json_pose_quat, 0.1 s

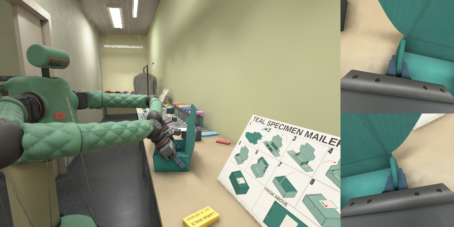R 847 -184 35, 62 9 -78, 15 -99 0, 8. L 804 42 34, 62 9 -78, 15 -99 0, 9. Base. Camera 918 -970 404, -15 97 -17, 99 15 -1
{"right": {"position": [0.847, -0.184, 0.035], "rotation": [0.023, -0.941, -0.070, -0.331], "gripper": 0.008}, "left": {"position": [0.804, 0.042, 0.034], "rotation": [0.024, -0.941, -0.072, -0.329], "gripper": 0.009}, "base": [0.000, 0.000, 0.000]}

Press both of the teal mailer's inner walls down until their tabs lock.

{"right": {"position": [0.845, -0.192, 0.031], "rotation": [-0.012, -0.937, -0.083, -0.340], "gripper": 0.020}, "left": {"position": [0.808, 0.049, 0.030], "rotation": [0.061, -0.938, -0.054, -0.337], "gripper": 0.020}}
